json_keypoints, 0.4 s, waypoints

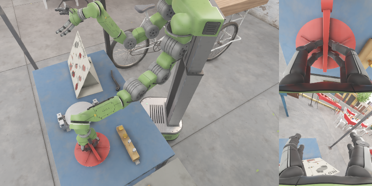R 754 -46 1227, 93 -3 -35, 15 -88 46, 126, tips 18 -74 147, 18 74 147, -18 74 147, -18 -74 147. L 522 579 879, 2 2 -100, -78 -63 -3, 7, tips 18 12 146, 18 -11 146, -18 -13 147, -18 13 147. Base. Camera 287 907 1768, -3 -61 -79, -100 0 4
{"right": {"points": [642.1, -42.3, 1269.4, 743.7, 18.2, 1193.5, 764.9, -110.0, 1260.3], "thumb": [18.4, -73.9, 146.6], "index": [18.4, 73.7, 146.7], "middle": [-18.4, 73.7, 146.7], "ring": [-18.4, -73.7, 146.7]}, "left": {"points": [519.0, 577.0, 999.1, 511.2, 570.5, 878.8, 532.5, 587.7, 879.6], "thumb": [18.4, 11.9, 146.0], "index": [18.4, -11.5, 145.8], "middle": [-18.4, -12.8, 146.7], "ring": [-18.4, 13.5, 146.7]}, "base": [0.0, 0.0, 0.000]}

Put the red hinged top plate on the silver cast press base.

{"right": {"points": [641.7, -42.4, 1269.6, 743.3, 18.2, 1193.7, 764.5, -110.0, 1260.5], "thumb": [18.4, -73.8, 146.7], "index": [18.4, 73.6, 146.7], "middle": [-18.4, 73.6, 146.7], "ring": [-18.4, -73.6, 146.7]}, "left": {"points": [536.8, 524.8, 1030.5, 533.8, 524.8, 910.1, 553.2, 529.7, 911.3], "thumb": [19.0, -13.9, 131.2], "index": [18.4, 23.4, 123.9], "middle": [-18.4, 24.2, 121.7], "ring": [-18.4, -24.5, 121.7]}, "base": [-0.1, -0.2, 0.000]}
